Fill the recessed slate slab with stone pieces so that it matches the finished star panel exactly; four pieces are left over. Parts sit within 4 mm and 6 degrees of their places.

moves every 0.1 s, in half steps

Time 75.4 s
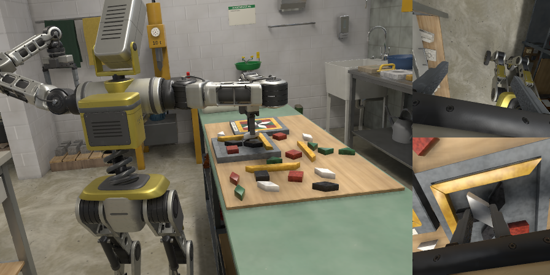C517 R543604592501600500508500400030e553550520 L349546617500600500599500489110e304524572

hold
hold
R502502501
R503508499
R504510500500498500500
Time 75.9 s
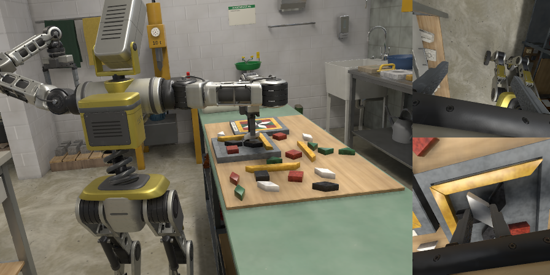C517 R543605592501600500508500400030e553550521 L349546617500600500599500489110e304524572

R502510501
R500510500
R500512500
R500512500
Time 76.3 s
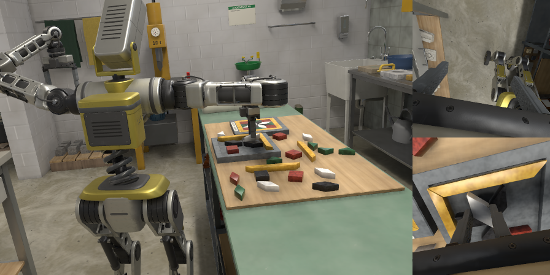C517 R543608592501600500509500400030e553550521 L349546617500600500599500489110e304524572

R498510499
R498510499500502500500
R498510499
R500510500
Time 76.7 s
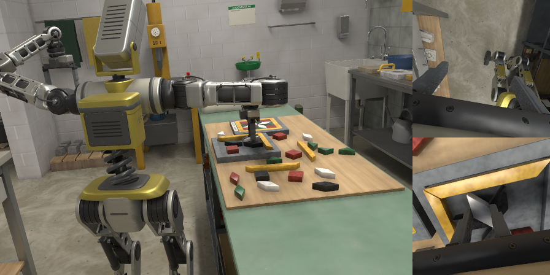C517 R543610592501600500508500400030e553550521 L349546617500600500599500489110e304524572

hold
hold
hold
hold
R500500500500500500510
